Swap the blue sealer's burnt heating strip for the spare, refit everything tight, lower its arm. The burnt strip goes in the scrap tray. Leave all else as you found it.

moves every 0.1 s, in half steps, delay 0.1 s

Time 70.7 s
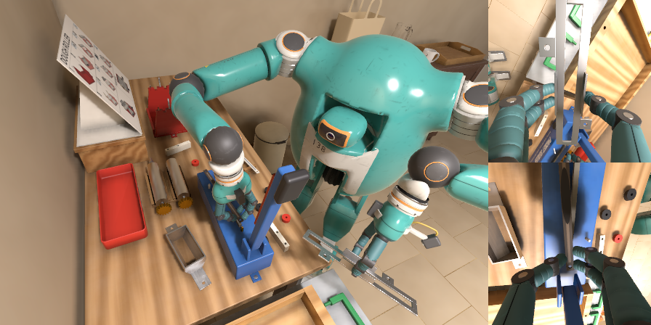C542 R502633350513599505585487550007t500488645i512512647m488512646e466585416 L567625317471591472447460425038t500528645i512473646m488473647e652572301

R428486509487502530500
R419490510487504530500
R416498510488504529500
R413500510490504528500
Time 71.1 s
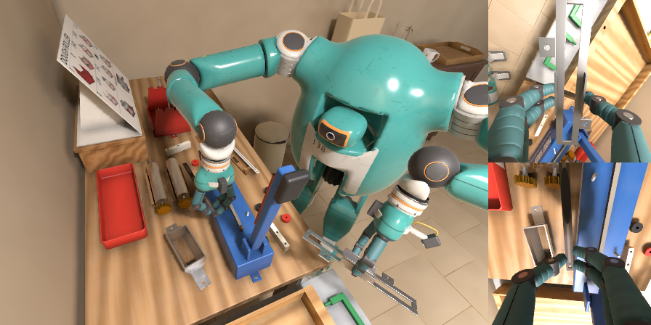C542 R486631352493600496587508549007t500488645i512512647m488512646e463581422 L567625317471591472447460425038t500528645i512473646m488473647e652572301

R413500510488504523500
R412500508490504519500
R412502508493504514500
R412500508497504508500
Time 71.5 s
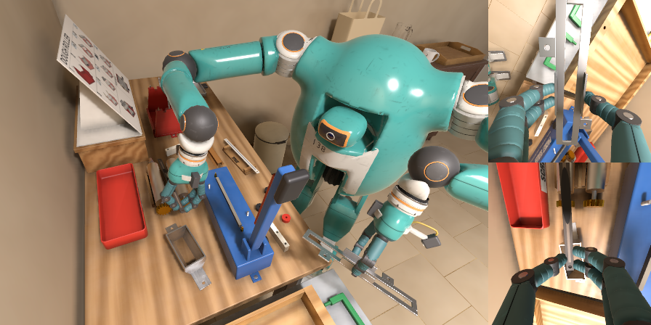C542 R464631354475596489585527545007t500488645i512512647m488512646e459578433 L567625317471591472447460425038t500528645i512473646m488473647e652572301

R412500508498504504500
R412500508502504499500
R409502508503504495500
R410508507504504489500
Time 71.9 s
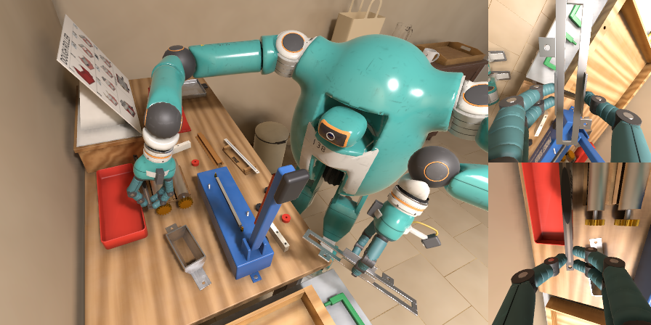C542 R444631356476597490587526542007t500488645i512512647m488512646e458576436 L568625317471591472447460425038t500528645i512473646m488473647e652572301

R416520507507504486500
R432534504507504486500
R449546502505504488500
R467546502505502490500
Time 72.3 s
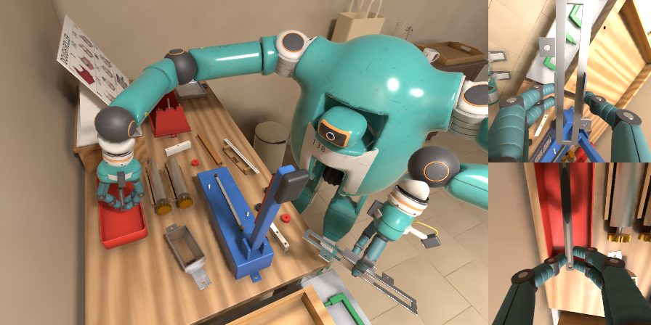C542 R430637357485599495590516541007t500488645i512512647m488512646e459578433 L567625317471592472447460425038t500528645i512473646m488473647e652572301

R483538502505502493500
R493520501502502496500
R498506501502500499500
hold
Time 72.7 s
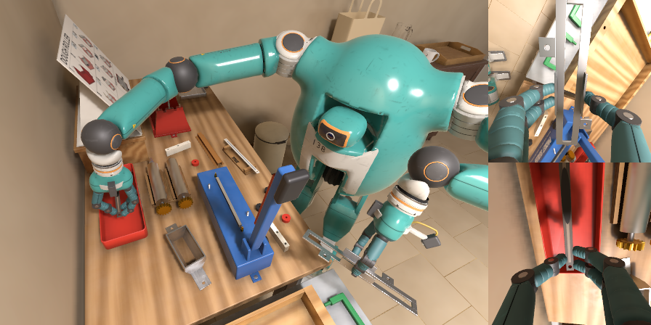C542 R427644357490600497591510540007t500488645i512512647m488512646e461581428 L567625317471591472447460425038t500528645i512473646m488473647e652572301

hold
hold
R496522501499500498500
R493542504499498498500
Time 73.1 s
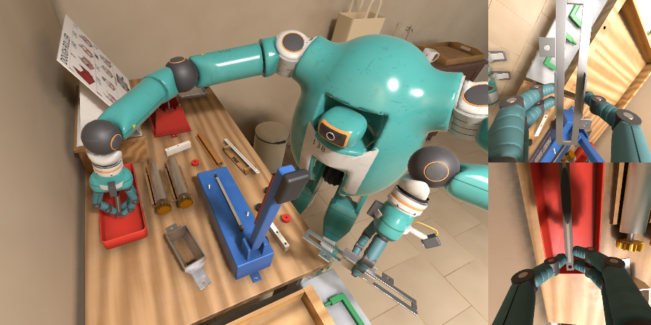C542 R426645358491600497591510540007t500488645i512512647m488512646e461582428 L568625317471591472447460425038t500528645i512473646m488473647e652572301

R495552504499498498500
R497546500496498498500
R500544500496500498500
R500536500
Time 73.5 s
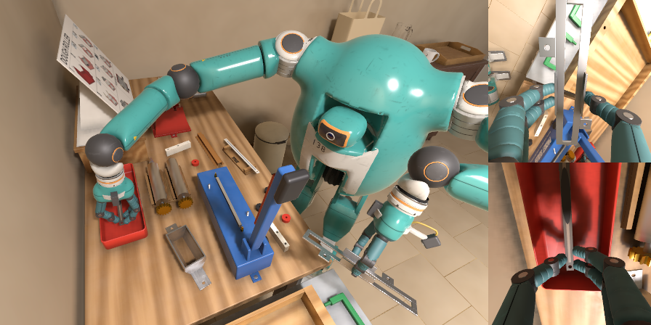C542 R426655358492600496591509541007t500488645i512512647m488512646e462586428 L567625317471592472447460425038t500528645i512473646m488473647e652572301

R500522500
hold
hold
Rt500509496i500491496m500493497
Rt500503499i500497499m500498499
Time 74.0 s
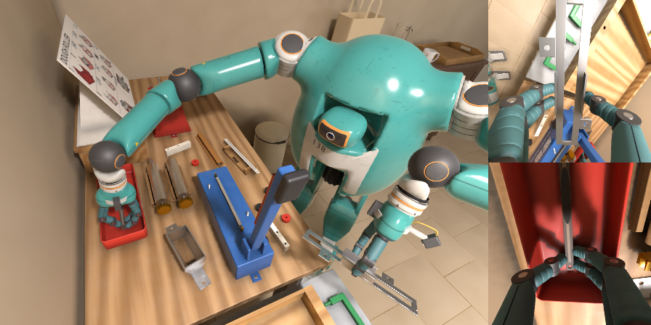C542 R426659358492600495591509541007t500488645i512512647m488512646e463589427 L567625317471591472447460425038t500528645i512473646m488473647e652572301

Rt500499500i500501500m500501500
Rt500498500i500502500m500502500
Rt500497500i500503500m500503500
Rt500496500i500504500m500504500
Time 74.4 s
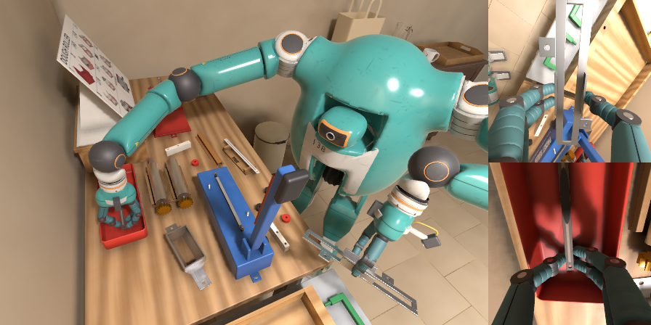C542 R426659358492600495591509541011t500485645i512513647m488514646e462589427 L567625317471591472447460425038t500528645i512473646m488473647e652572301

Ri500504500
hold
hold
hold
